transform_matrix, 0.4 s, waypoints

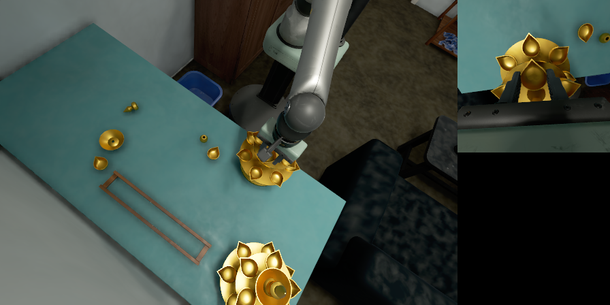R 642 205 208, 0 -1 -100, -7 -100 1, 40. Camera 968 187 808, -39 -12 -91, -58 80 15
matrix: 0.997 -0.072 0.000 0.642 -0.072 -0.997 -0.006 0.205 0.001 0.006 -1.000 0.208; gripper: 0.040

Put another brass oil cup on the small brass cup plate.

matrix: 0.997 -0.074 0.001 0.642 -0.074 -0.997 -0.005 0.205 0.001 0.005 -1.000 0.204; gripper: 0.030
